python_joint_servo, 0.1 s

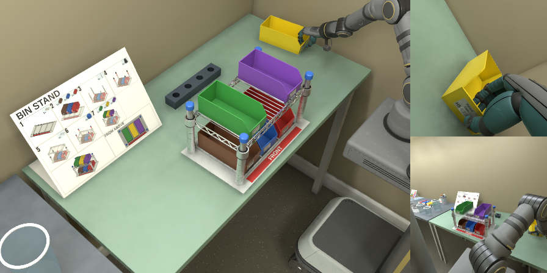R joints 32 48 2 91 115 22 -148, 595 -235 34, 28 -17 -95, 96 11 26, 16, tips 13 25 104, 18 53 105, 3 54 106. Torso joints 580. Base. Camera -101 1189 1146, 44 -50 -74, -75 -66 1
arm.servo_j([0.563, 0.841, 0.032, 1.596, 2.003, 0.384, -2.579])
arm.gripper.move(0.016)
arm.move_thumb(0.013, 0.025, 0.104)
arm.move_index(0.018, 0.053, 0.105)
arm.move_middle(0.003, 0.054, 0.106)
torso.move(0.580)
base.move(0.000, 0.000, 0.000)

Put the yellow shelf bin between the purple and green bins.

arm.servo_j([0.558, 0.852, 0.026, 1.593, 2.023, 0.390, -2.598])
arm.move_index(0.018, 0.054, 0.105)
